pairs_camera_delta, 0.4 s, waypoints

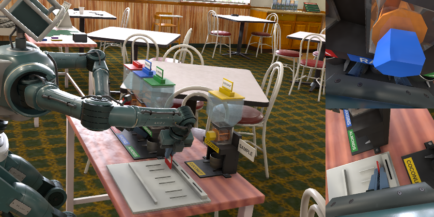R 23 166 1442, -23 65 72, 95 -2 32, 3. L -91 95 1693, 70 51 50, 39 32 -86, 69. Base. Camera 667, 8 -95 -31

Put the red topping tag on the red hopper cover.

R: position x=-28 y=-93 z=-14 rotation rx=+0.0 ry=+0.0 rz=+0.0 grip=-3 | L: position x=-78 y=-31 z=-28 rotation rx=-0.2 ry=+0.0 rz=+0.4 | base forward=+0 left=+0 turn_left=+0.0
